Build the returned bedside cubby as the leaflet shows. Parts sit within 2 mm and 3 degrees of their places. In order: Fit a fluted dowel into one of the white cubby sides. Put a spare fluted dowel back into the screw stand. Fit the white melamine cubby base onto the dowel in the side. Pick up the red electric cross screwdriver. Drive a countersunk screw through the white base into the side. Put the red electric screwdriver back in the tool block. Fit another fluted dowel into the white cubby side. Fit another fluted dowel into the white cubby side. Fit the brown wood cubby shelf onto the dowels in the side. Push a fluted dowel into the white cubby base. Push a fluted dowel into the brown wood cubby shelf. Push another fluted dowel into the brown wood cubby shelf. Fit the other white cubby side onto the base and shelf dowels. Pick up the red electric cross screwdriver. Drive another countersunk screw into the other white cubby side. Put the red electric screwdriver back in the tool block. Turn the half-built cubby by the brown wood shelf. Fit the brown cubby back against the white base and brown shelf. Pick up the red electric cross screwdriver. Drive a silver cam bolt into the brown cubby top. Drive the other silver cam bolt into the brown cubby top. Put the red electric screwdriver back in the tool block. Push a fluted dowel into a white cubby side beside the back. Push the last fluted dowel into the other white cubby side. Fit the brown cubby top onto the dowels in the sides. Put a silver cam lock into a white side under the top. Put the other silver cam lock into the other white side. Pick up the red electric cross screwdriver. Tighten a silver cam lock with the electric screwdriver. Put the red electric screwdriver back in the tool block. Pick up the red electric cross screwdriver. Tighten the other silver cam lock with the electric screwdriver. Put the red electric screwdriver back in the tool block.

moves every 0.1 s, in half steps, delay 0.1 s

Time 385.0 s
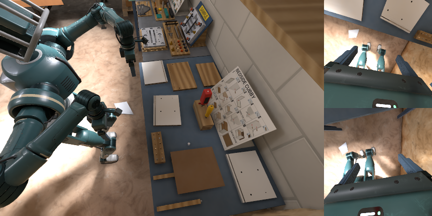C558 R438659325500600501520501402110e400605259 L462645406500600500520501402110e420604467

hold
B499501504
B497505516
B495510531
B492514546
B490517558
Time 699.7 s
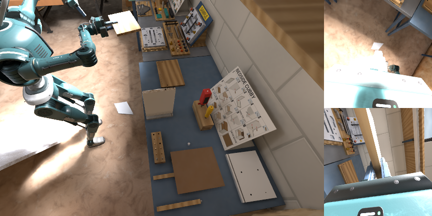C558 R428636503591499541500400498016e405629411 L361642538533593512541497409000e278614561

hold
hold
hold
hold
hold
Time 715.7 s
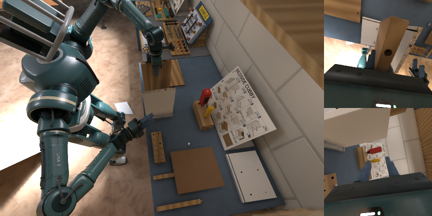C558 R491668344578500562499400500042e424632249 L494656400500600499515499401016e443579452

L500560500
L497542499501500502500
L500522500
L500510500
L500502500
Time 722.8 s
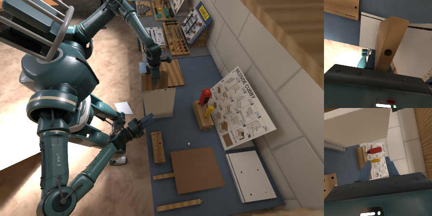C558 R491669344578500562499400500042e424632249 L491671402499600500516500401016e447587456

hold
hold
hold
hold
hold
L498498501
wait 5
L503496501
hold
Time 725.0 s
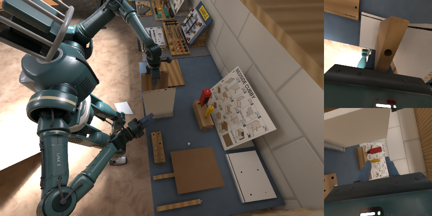C558 R491669344578500562499400500042e424632249 L491671402499600500516500401016e447587456

hold
L500502500
L500506500
L500510500
L500512500
L500508500
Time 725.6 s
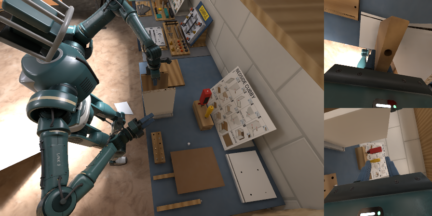C558 R491668344578500562499400500042e424632249 L491673402499600500516500401016e448588456

L498508501
hold
hold
L498528501
L498550501
L498564501
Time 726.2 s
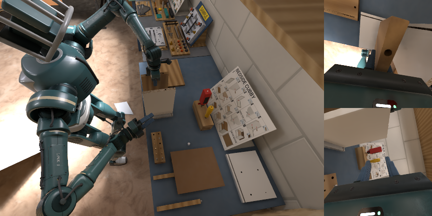C558 R491668344578499562499400500042e424632249 L491675402499600500516501401016e449589456

L499578503
L499590503
L497602503e526558500
L507500501501500502500e498498501
Le495490498
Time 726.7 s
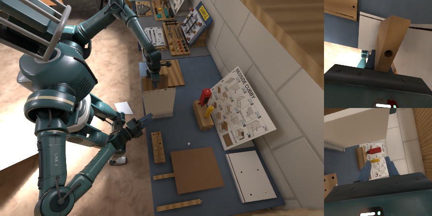C558 R491669344578499562499400500042e424632249 L491678402499600501516501401016e450591456

hold
hold
hold
hold
R500502500 L500532500
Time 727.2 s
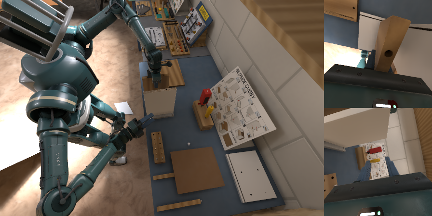C558 R491668344578500562499400500042e424632249 L493678402499600501516501401016e450591455

L500564500
L500592500
R509506501 L509502501
L509504501
hold
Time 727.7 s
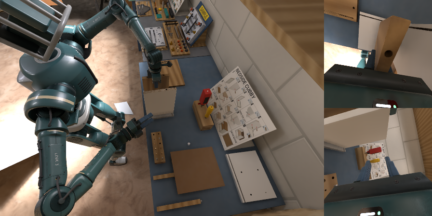C558 R490668344578499562499400500042e424632249 L493678402499600501516501401016e450592455

L508504499501500502500
R497496499
hold
hold
hold
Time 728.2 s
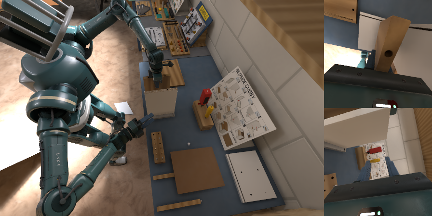C558 R491668344578500562499400500042e424632249 L494678402499600501516501401016e451592455

hold
L498504501501498502518
hold
L497502499
L497484499
L498454501
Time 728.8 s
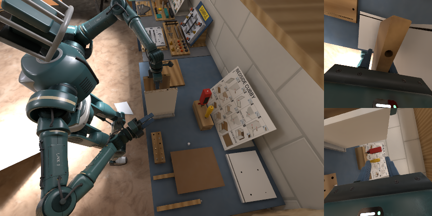C558 R491668344578500562499400500042e424632249 L494678402499600501516501401034e450592455

L500426500e480464504
L500410500e477458503
L500410500e479464502
L500426500e481474501
L500452500e488484498
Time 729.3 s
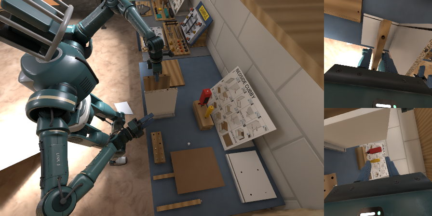C558 R491668344578500562499400500042e424632249 L494657402499600501516501401034e445583456

L500478500
hold
hold
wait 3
L500502500
hold
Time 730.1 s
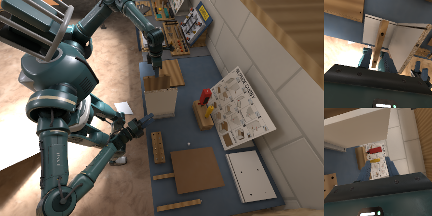C558 R491668344578500562499400500042e424632249 L494653402499600501517501401034e444582456

L501502502
hold
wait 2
B498503500
B496508500
B493514501
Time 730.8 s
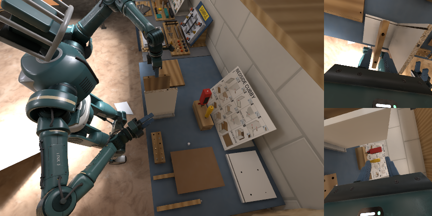C558 R490669345578500562499400500042e423632250 L493653403499600501516502401034e443582457

B490520501
B487524501
B485528500
B484531500
B483534501
